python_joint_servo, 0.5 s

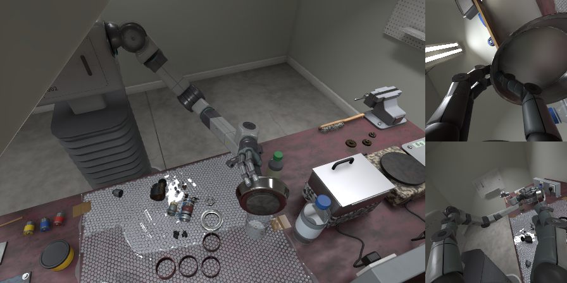R joints 41 36 -20 112 -60 67 -112, 418 -55 479, -6 100 -7, 93 3 -37, 126, tips 0 -75 146, 12 74 147, -12 74 147. L joints 15 32 6 77 -45 33 44, 687 466 262, 91 -35 20, 36 48 -80, 0, tips 0 7 143, 12 -8 146, -12 -5 146. Torso joints 344. Camera 997 254 800, -66 21 -72, 33 94 -2
right.servo_j([0.720, 0.629, -0.341, 1.947, -1.045, 1.177, -1.952])
right.gripper.move(0.126)
right.move_thumb(0.000, -0.075, 0.146)
right.move_index(0.012, 0.074, 0.147)
right.move_middle(-0.012, 0.074, 0.147)
left.servo_j([0.254, 0.561, 0.101, 1.347, -0.791, 0.580, 0.776])
left.gripper.move(0.000)
left.move_thumb(0.000, 0.007, 0.143)
left.move_index(0.012, -0.008, 0.146)
left.move_middle(-0.012, -0.005, 0.146)
torso.move(0.344)

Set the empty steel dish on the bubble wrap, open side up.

left.servo_j([0.232, 0.960, -0.073, 1.457, -0.932, 0.502, 1.084])
left.move_thumb(0.000, -0.013, 0.132)
left.move_index(0.012, 0.014, 0.135)
left.move_middle(-0.012, 0.010, 0.137)
